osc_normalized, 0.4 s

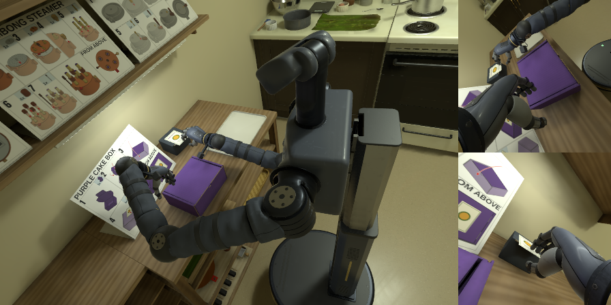R 680 -256 80, 69 -20 -69, 66 -20 72, 27, tips 15 26 124, 21 68 126, 4 67 125, -13 68 122, -27 71 109. L 588 88 159, 2 16 -99, 12 98 17, 65, tips 15 -7 125, 21 -87 125, 4 -87 125, -12 -87 122, -27 -89 109. Base. Camera -16 562 950, 36 -62 -70, -93 -31 -20

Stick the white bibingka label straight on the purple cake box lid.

[0.170, -0.046, -0.013, 0.000, 0.000, 0.000, 0.44, 0.000, 0.000, 0.000, 0.000, 0.000, 0.000, 0.000, 0.000, 0.000, 0.000, 0.000, 0.000, 0.000, 0.000, 0.000, 0.000, 0.000, 0.000, 0.000, 0.000, 0.000, -0.35, 0.000, 0.000, 0.000, 0.000, 0.000, 0.000, 0.000, 0.000, 0.000, 0.000, 0.000, 0.000, 0.000, 0.000, 0.000, 0.000, 0.000, 0.000]
